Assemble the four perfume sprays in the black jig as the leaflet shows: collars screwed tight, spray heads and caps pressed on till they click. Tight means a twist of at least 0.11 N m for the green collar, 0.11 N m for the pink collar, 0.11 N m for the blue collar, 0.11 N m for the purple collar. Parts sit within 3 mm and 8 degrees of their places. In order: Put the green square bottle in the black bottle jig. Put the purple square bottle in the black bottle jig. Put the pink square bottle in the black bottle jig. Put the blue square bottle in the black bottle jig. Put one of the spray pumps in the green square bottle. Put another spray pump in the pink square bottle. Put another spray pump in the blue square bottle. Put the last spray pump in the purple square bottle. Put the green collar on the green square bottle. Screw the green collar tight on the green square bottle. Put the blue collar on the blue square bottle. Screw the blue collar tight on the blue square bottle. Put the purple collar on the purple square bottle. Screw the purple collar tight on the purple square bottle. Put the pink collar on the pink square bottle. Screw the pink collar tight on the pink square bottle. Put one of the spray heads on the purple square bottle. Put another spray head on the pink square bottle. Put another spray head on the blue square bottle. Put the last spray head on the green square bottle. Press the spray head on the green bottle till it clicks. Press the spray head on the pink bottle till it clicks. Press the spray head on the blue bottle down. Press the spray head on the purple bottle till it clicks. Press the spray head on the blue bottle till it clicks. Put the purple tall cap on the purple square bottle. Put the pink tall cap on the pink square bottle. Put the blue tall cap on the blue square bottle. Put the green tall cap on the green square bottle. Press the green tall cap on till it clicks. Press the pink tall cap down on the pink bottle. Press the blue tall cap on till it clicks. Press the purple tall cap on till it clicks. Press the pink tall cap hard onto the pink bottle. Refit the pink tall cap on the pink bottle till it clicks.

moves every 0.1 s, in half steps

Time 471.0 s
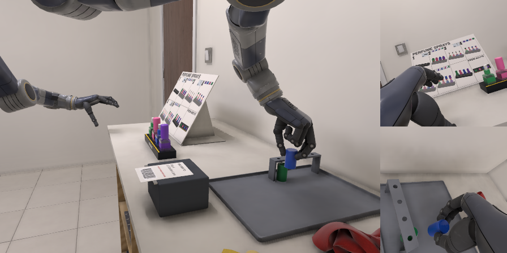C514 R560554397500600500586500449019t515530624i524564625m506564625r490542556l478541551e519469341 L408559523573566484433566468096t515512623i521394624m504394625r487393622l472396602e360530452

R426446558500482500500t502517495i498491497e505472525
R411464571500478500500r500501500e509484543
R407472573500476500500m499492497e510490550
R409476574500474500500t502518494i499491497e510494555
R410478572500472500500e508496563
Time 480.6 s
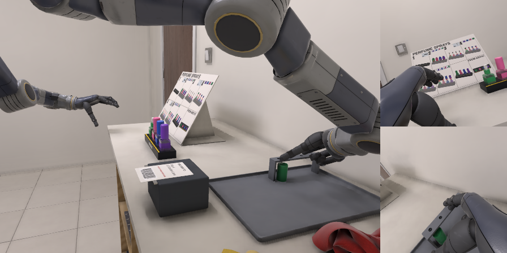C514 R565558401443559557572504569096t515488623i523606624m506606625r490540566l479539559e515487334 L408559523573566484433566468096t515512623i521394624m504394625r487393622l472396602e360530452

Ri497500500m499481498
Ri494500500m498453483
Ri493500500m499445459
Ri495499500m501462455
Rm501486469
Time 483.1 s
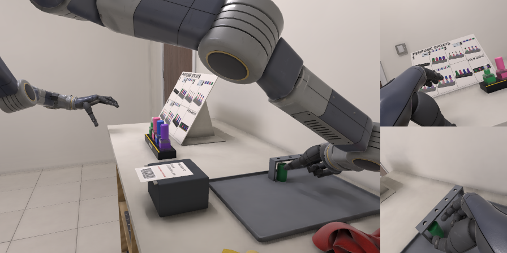C514 R565567402443559557572504569018t515523625i515570626m506543575r490540566l479539560e514496337 L408559523573566484433566468096t515512623i521394624m504394625r487393622l472396602e360530452

R489536512
R486534518
R485526519
R486518518
R489508512
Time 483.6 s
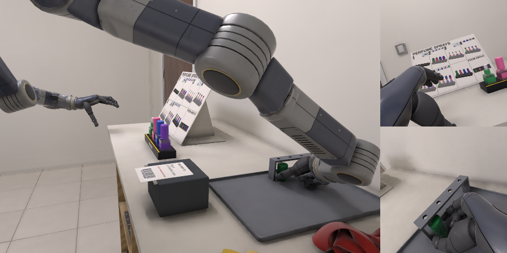C514 R562575406443559557573504569019t515523625i515571625m506543575r490540566l479539560e513502340 L408559523573566484433566468096t515512623i521394624m504394625r487393622l472396602e360530452

hold
Rl500500499
Rt500503500i499498500
Rt500506500i499495500
Ri500495500
Rt500505500i500494500
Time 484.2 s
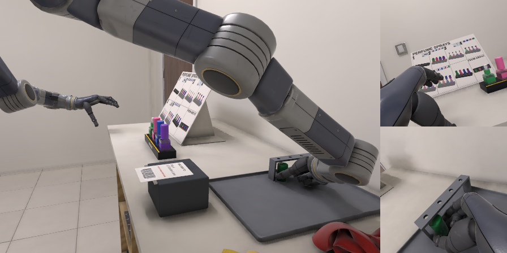C514 R562575407443559557573504569013t515528625i515567626m506543575r490540566l478539559e513502340 L408559523573566484433566468096t515512623i521394624m504394625r487393622l472396602e360530452

Rt500501500i500498500
Rt501507498i501492498m500500498r500500499
Rt501512496i502487496m500500497r500500497l501500497
Rt501513496m500500497
Rt501514496i502488496m500500497r500500497l501501497
Rt501512497i501489497m500500497r500500497l501501497
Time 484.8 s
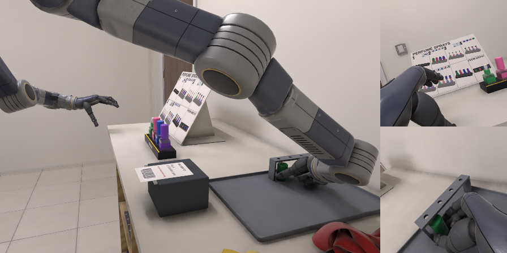C514 R562575407443559557573504569010t515529624i515565625m506544571r490540563l479539556e513502340 L408559523573566484433566468096t515512623i521394624m504394625r487393622l472396602e360530452

Rm500500497r500500497
Rm500500497r500500497l500500498
R499498497t501508498i501493498m500500497r500501497l500500498
R502496492m500500497
R504496484m500500497r500501498l500501498
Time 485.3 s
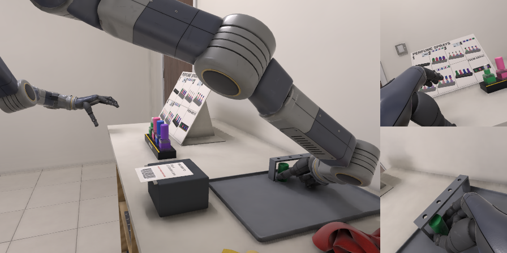C514 R562575406443559557573504569011t515529624i515565625m506544566r490541559l479540553e513502341 L408559523573566484433566468096t515512623i521394624m504394625r487393622l472396602e360530452

R506496476500504500500t501507498m500501498l500501499
R504496471500510500500m500501498r500501499
R500496466500514500500
R494498465500518500500
R490498468500522500500
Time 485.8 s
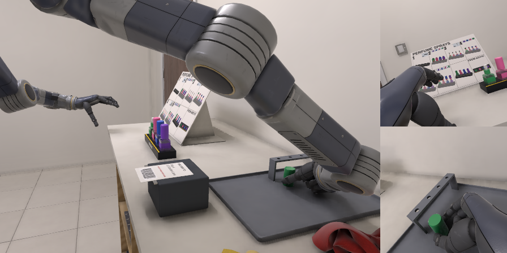C514 R563575398450559564581504559011t515528624i515565625m506545563r490542557l479541552e510500332 L408559523573566484433566468096t515512623i521394624m504394625r487393622l472396602e360531452

R489498474500518500500
R489498483500512500500
R491500491500508500500
hold
hold
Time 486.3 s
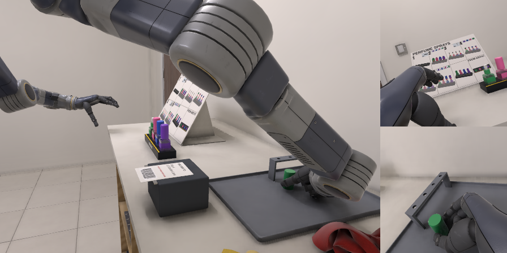C514 R562575395456559568585504552011t515528624i515565625m506545563r490542557l479541552e506499323 L408559523573566484433566468096t515512623i521394624m504394625r487393622l472396602e360530452

Ri501494499r499501499l500501500
Rt500503499i500497499
Rt500499500i500501500r500499500l500499500
Rt500498500i500501500r501499500l500499500
Rt500497500i500503500
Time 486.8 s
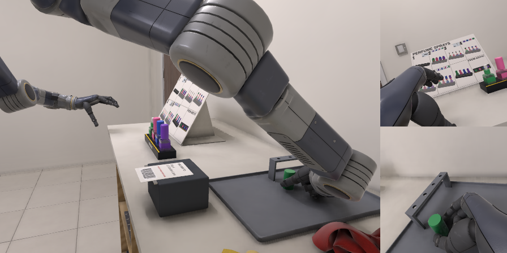C514 R562575395456559568585504552014t515527624i515567625m506545563r491541557l478541552e506499323 L408559523573566484433566468096t515512623i521394624m504394625r487393622l472396602e360530452

Rt500496500i500504500
Rt500491500i500509500m500499504r500500503l501500502
Ri500508500m500499507r499499503l501499505
Rt500494500m500499507
Rm500500506r500499505l500499502
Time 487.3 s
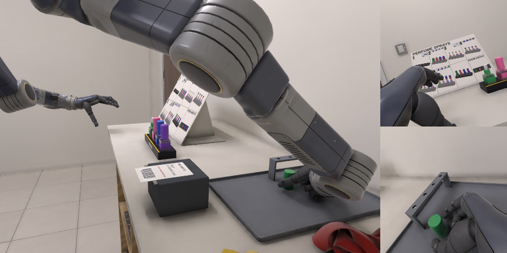C514 R562575395456559568585504552027t515517624i515577625m506543570r490540560l479540556e506499323 L408559523573566484433566468096t515512623i521394624m504394625r487393622l472396602e360530452

Rm500500504l500500502
Rr500500504l500500503
Rl500500502
R498496499m500500501r500500502l500500503
Rt500498500i500502500
R499484497492508494500t500491500i500509500r500500501
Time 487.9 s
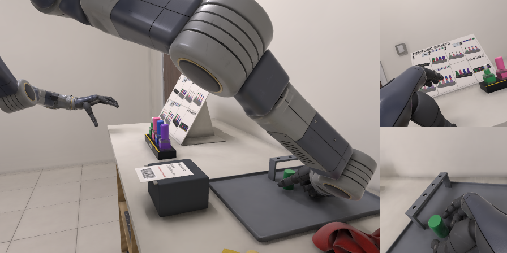C514 R562575395456559568585504552029t515516624i515577625m506543574r490540566l479539560e506499323 L408559523573566484433566468096t515512623i521394624m504394625r487393622l472396602e360530452

R498468495478520486500
R497460492468528483500t500497500i500502500
R493458496459534483500t500493500i500507500l500500499
R492460503450538483500t500497500i500503500
R491462509447540485500t500489500i500511500
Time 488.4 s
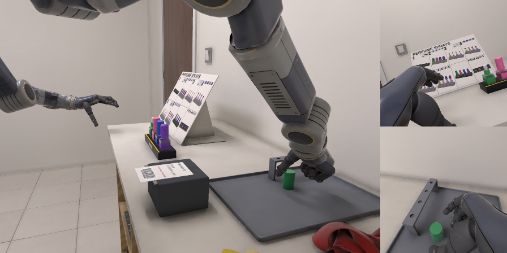C514 R563566393483583553597504526045t515506624i515588625m506543574r490540566l478539560e506473316 L408558523573566484433566468096t515512623i521394624m504394625r487393622l472396602e360530452

R493466510450540487500t500484499i500515499e556352622
R496476503468526492500t500485499i500514498e527422578
R496492498486510497500e503490511
Re493526471
Re491536466
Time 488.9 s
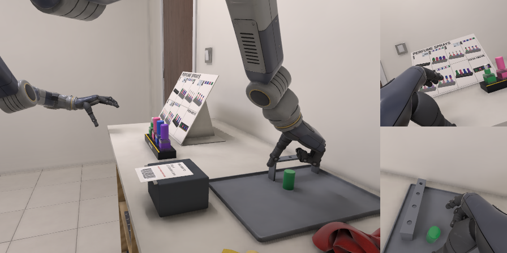C514 R562562394497594533600501505069t515489623i515604624m506543574r490540566l478539559e512457327 L408559523573566484433566468096t515512623i521394624m504394625r487393622l472396602e360531452

Re487538464
Re486546466
Re483552464
Re478560461
Re474568464
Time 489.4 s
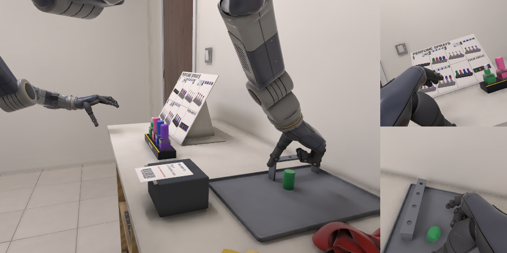C514 R563562394497594533600502506070t515489623i515604624m506543574r490540566l478539559e507470317 L408559523573566484433566468096t515512623i521394624m504394625r487393622l472396602e360530452

R497490501491506500500t501499500i501502500e486556484
R495476509469524499500
R492474516454534501500t500499500
R488486523456532502500
R490500519468524501500
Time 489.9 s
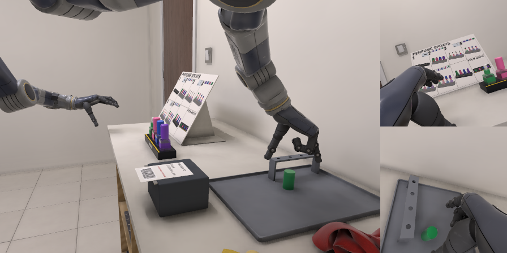C514 R561559395499600507599502485072t515488623i516606624m506543574r490540566l478539559e513475326 L408559523573566484433566467096t515512623i521394624m504394625r487393622l472396602e360530452

R494502508485512499500
R496498498496504500500
hold
R498498499
hold
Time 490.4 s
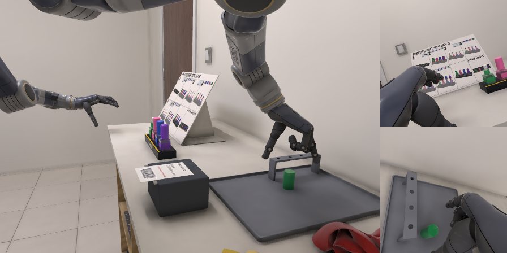C514 R561559396499600500598501479072t515488623i516606624m506543574r490540566l478539559e516475332 L408558523573566484433566468096t515512623i521394624m504394625r487393622l472396602e360531452

Ri502500500m499501509
Ri505500501m498512532
Ri507500501m499540547
Rm500553538
Ri503500500m502543518
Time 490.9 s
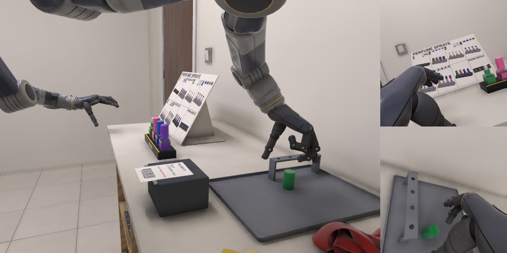C514 R561559396499600500598501479089t515488623i522606624m505579623r490540566l478539559e516475332 L408559523573566484433566468096t515512623i521394624m504394625r487393622l472396602e360530452

Rm502526502
Rm501513499
hold
Rt500507502i500489502m500492500
R498498499499498497500t500512501i500484501m500488500
